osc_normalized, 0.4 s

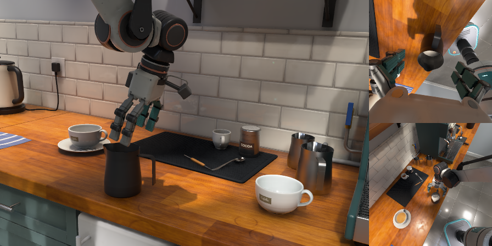R 516 270 146, -25 18 -95, -56 -83 0, 120. Camera 391 -579 391, 27 93 -24, 96 -27 4

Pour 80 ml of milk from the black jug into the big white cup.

[-0.071, 0.039, -0.381, 0.000, 0.000, 0.000, -1.00]
